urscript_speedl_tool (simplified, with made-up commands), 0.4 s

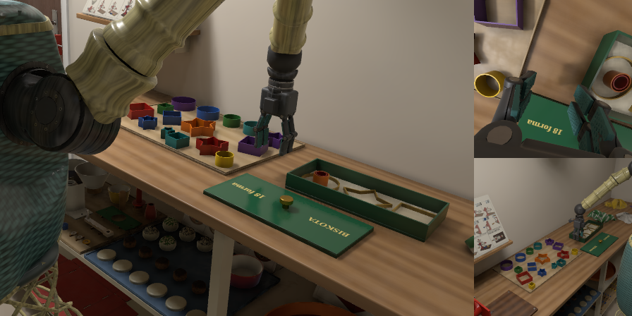R 137 440 1216, 1 100 0, 82 -1 -58, 63. Base. Camera 533, 3 37 93, 100 -9 0

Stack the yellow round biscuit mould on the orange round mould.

speedl(in_tool([-0.069, -0.208, 0.011, -0.01, 0.00, -0.07]), a=5)
rq_move(112)
set_base([0.000, 0.000, 0.000])
